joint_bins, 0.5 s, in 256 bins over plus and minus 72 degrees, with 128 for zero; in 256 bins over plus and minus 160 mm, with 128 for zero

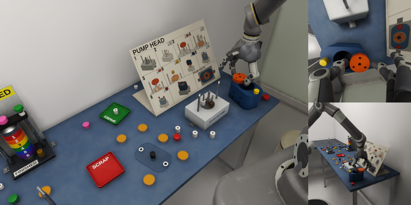R joints 34 45 8 91 -20 50 -38, 601 -285 100, 4 0 -100, 100 3 4, 62, tips 0 -44 176, 30 96 175, 0 41 178, -30 96 176. Torso joints 858. Base. Camera -13 329 703, 70 -23 -68, -37 -92 -7

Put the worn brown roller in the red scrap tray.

132 115 135 133 123 138 105 95 128 134 128 128 146 116 128 122 128 128 146 116 128 128 128 128
